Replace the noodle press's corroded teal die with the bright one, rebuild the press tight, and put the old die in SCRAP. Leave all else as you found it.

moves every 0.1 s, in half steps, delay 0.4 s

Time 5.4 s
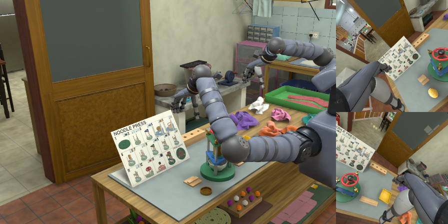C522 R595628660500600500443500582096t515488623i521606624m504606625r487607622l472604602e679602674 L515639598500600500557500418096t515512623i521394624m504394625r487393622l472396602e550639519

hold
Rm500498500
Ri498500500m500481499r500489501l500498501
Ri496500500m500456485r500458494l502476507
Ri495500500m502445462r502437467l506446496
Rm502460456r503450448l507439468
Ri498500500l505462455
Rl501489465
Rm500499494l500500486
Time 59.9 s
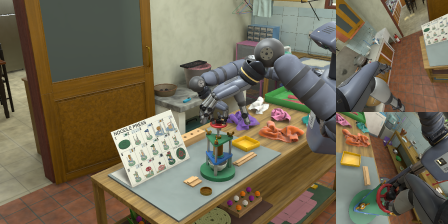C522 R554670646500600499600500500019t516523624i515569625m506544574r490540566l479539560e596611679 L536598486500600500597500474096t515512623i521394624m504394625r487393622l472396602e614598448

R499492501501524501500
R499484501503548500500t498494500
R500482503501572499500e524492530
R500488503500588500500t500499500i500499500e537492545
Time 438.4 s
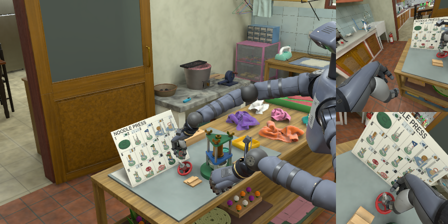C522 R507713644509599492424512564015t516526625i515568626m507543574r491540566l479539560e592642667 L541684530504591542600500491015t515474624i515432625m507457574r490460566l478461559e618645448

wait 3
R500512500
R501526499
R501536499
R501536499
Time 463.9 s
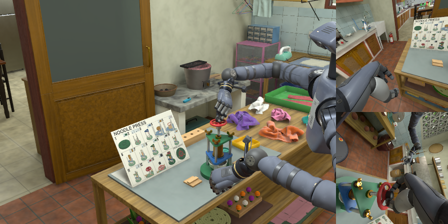C522 R553666647452587489518498402010t516530624i515565625m507545563r490543556l478542551e638627712 L541684530504591542600500491015t515474624i515432625m507457574r490460566l478461559e618646448

hold
hold
R501504501
R501508501
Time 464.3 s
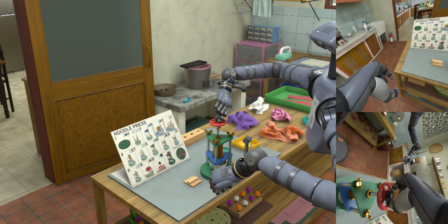C522 R553666647452587489518497402010t516530624i515565625m507545563r490543556l478542551e638627712 L541684530504591542600500491015t515474624i515432625m507457574r490460566l478461559e618646448

R500508500
R500506500
R500506500
hold
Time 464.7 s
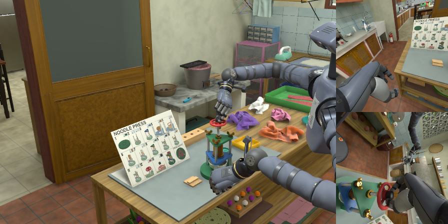C522 R553666647452587489518497402010t516530624i515565625m507545563r490543556l478542551e638627712 L541684530504591542600500491015t515474624i515432625m507457574r490460566l478461559e618646448

hold
R499500501
R500496503t501511497i502486496
R500492500
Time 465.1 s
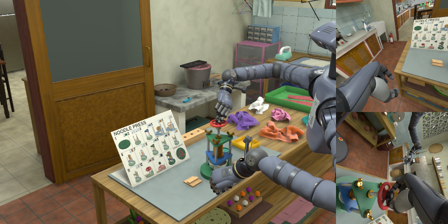C522 R554667646452587489517497402010t515531624i515565625m507545563r490543556l478542551e638627712 L541684530504591542600500491015t515474624i515432625m507457574r490460566l478461559e618646448

R500490500
hold
hold
hold
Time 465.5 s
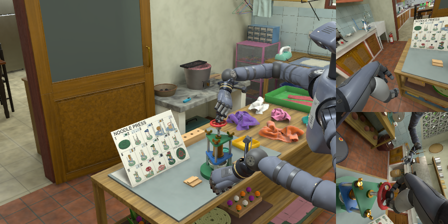C522 R553667647452587489517497402010t515530624i515565625m507545563r490543556l478542551e638627712 L541684530504591542600500491015t515474624i515432625m507457574r490460566l478461559e618646448

hold
hold
hold
hold
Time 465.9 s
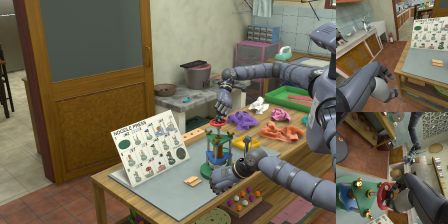C522 R553666647452587489517497402010t516530624i515565625m507545563r490543556l478542551e638627712 L541684530504591542600500491015t515474624i515432625m507457574r490460566l478461559e618646448

hold
R501502501
R501506501
R503508500
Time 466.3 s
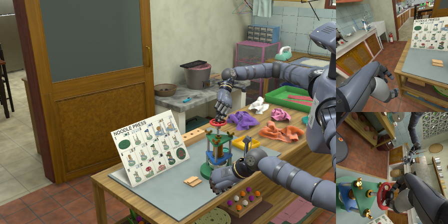C522 R553666647452587489517497402010t516530624i515565625m507545563r490543556l478542551e638627712 L541684530504591542600500491015t515474624i515432625m507457574r490460566l478461559e618646448

R503508500
hold
hold
hold
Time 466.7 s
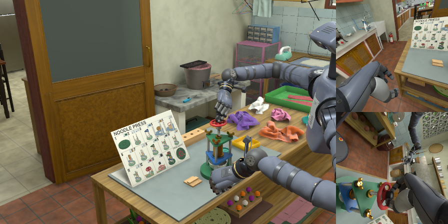C522 R553667647452587489518497402010t516530624i515565625m507545563r490543556l478542551e639627712 L541684530504591542600500491015t515474624i515432625m507457574r490460566l478461559e618646448

R499500501
R499496501
R497492500
R500490500
R500490500
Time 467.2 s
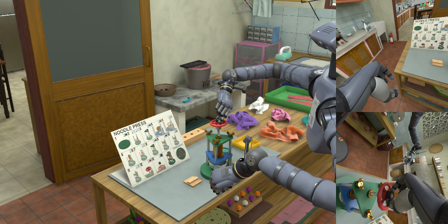C522 R554667647452587489518497402010t515530624i515565625m507545563r490543556l478542551e639627712 L541684530504591542600500491015t515474624i515432625m507457574r490460566l478461559e618646448

hold
hold
hold
hold
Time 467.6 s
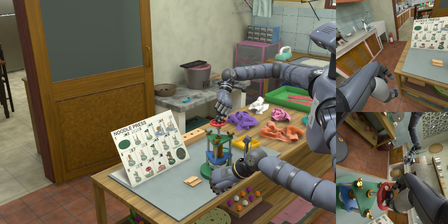C522 R553666647452587489517497402010t516530624i515565625m507545563r490543556l478542551e639627712 L541684530504591542600500491015t515474624i515432625m507457574r490460566l478461559e618646448

hold
hold
hold
hold
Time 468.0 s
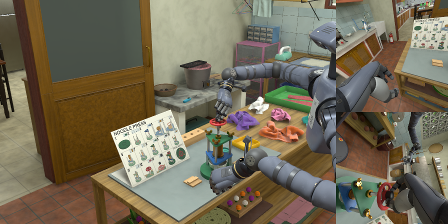C522 R553665647452587489517497402010t516530624i515565625m507545563r490543556l478542551e638627712 L541684530504591542600500491015t515474624i515432625m507457574r490460566l478461559e618646448

R503504500
R503510500
R503510500
R500508500e500498500
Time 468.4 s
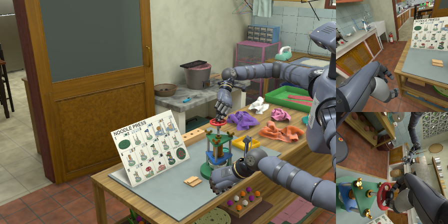C522 R553665647452587489517497402010t516530624i515565625m507545563r490543556l478542551e638627712 L541684530504591542600500491015t515474624i515432625m507457574r490460566l478461559e618646448

R499506501e500496500
Re500498500
hold
hold
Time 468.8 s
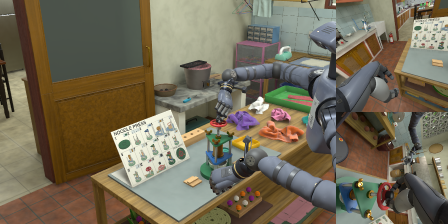C522 R554667647452587489518497402010t516530624i515565625m507545563r490543556l478542551e639628712 L541684530504591542600500491015t515474624i515432625m507457574r490460566l478461559e618646448

R499500501
R499496501
R499492501
R499490501
R499490501t498511497
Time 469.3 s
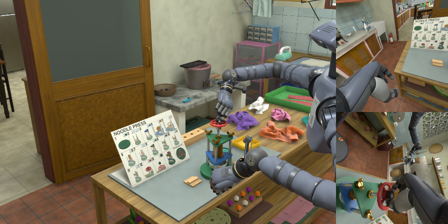C522 R554667647452587489518497402010t516530624i515565625m507545563r490543556l478542551e639627712 L541684530504591542600500491015t515474624i515432625m507457574r490460566l478461559e618645448

hold
hold
hold
hold
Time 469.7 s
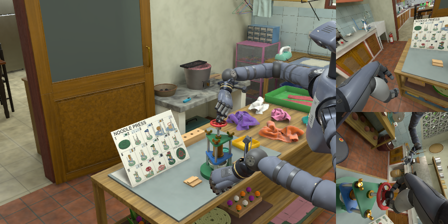C522 R554667647453587489518498402010t516530624i515565625m507545563r490543556l478542551e639627712 L541684530504591542600500491015t515474624i515432625m507457574r490460566l478461559e618646448

hold
hold
hold
R503502497
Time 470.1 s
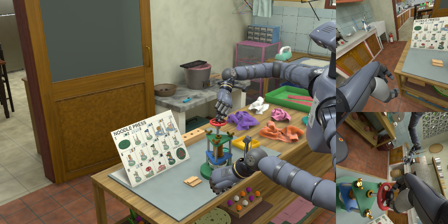C522 R554666647452587489517498402010t514530624i515565625m507545563r490543556l478542551e639626712 L541684530504591542600500491015t515474624i515432625m507457574r490460566l478461559e618645448

R504508496
R503510497
R501508499
Rt502512497
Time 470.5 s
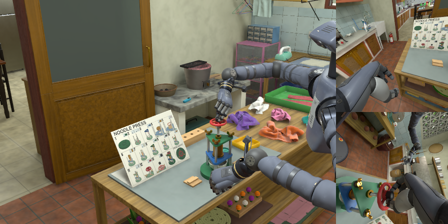C522 R554666647452587489517497402010t514530624i515565625m507545563r490543556l478542551e639626712 L541684530504591542600500491015t515474624i515432625m507457574r490460566l478461559e618645448

hold
R500504500
hold
hold
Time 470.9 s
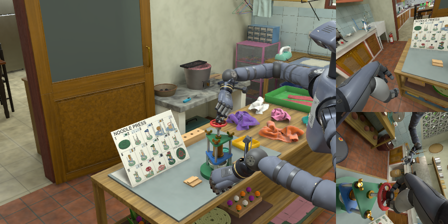C522 R554667646452587489517497402010t513530624i515565625m507545563r490543556l478542551e639627712 L541684530504591542600500491015t515474624i515432625m507457574r490460566l478461559e618645448

R500500500
R500496500
R500492500
R500488500
hold
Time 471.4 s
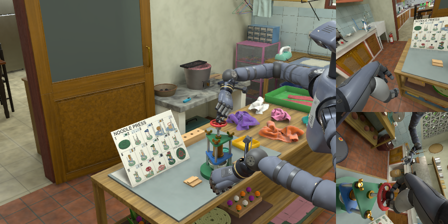C522 R554667646452587489517497402010t514530624i515564625m507545563r490543556l478542551e639627712 L541684530504591542600500491015t515474624i515432625m507457574r490460566l478461559e618645448

hold
hold
hold
hold
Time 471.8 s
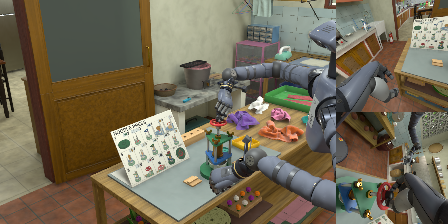C522 R554666647452587489517497402010t515529624i515564625m507545563r490543556l478542551e639627712 L541684530504591542600500491015t515474624i515432625m507457574r490460566l478461559e618645448

hold
hold
hold
R501504501
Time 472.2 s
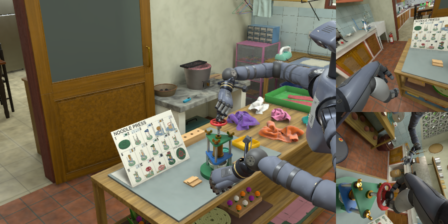C522 R554666646452587489517497402010t515529624i515564625m507545563r490543556l478542551e639627712 L541684530504591542600500491015t515474624i515432625m507457574r490460566l478461559e618645448

R500510503
hold
hold
hold
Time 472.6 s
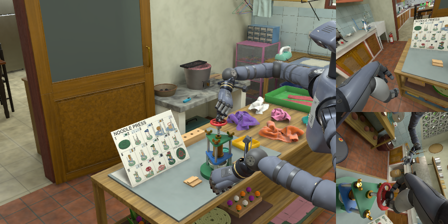C522 R554666646452587489518497402010t515529624i515564625m507545563r490543556l478542551e639627712 L541684530504591542600500491015t515474624i515432625m507457574r490460566l478461559e618645448

R501502499501524499500
R503502497501548499500
R503502495500558500500e522480507
R502502496500560500500
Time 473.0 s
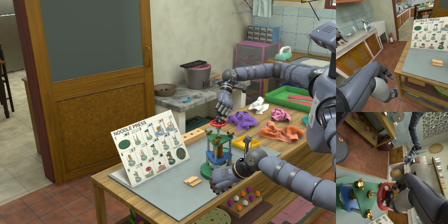C522 R554667647452587489518497402010t515530624i515564625m507545563r490543556l478542551e639627712 L541684530504591542600500491015t515474624i515432625m507457574r490460566l478461559e618645448

R502502496500560500500
R500502494500562500500
R499502496500564500500
R499502496500566500500
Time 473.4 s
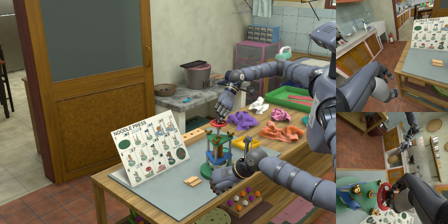C522 R554667646452587507483498402010t514530624i515565625m507545563r490543556l478542551e643624713 L541684530504591542600500491015t515474624i515432625m507457574r490460566l478461559e618646448

R496502496500570500500
R493504495500586500500
R492504497500602500500
R492504497500610500500
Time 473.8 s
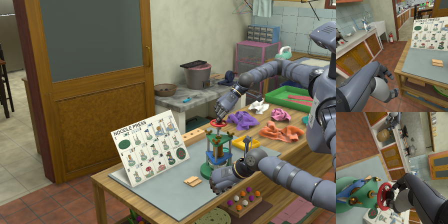C522 R555667646460587528440498420010t514530624i515565625m507545563r490543556l478542551e641623713 L541684530504591542600500491015t515474624i515432625m507457574r490460566l478461559e618646448

R492504497501614499500e377492409
R492504499503616497500e390452403 Le501500499
R491504502503616497500e412412404
R493504504503614497500e433396404
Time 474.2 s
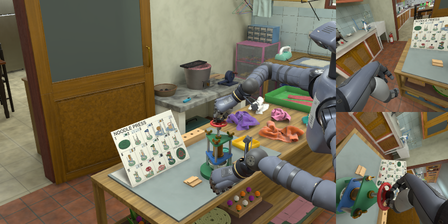C522 R554667646486588546403497476010t514530624i515565625m507545563r490543556l478542551e623626705 L541684530504591542600500491015t515474624i515432625m507457574r490460566l478461559e618646448

R495502507501614499500t503512497e452406406
R497502508500616500500e465432416
R498502510500614500500e474456429
R498502507500596500500e483474448
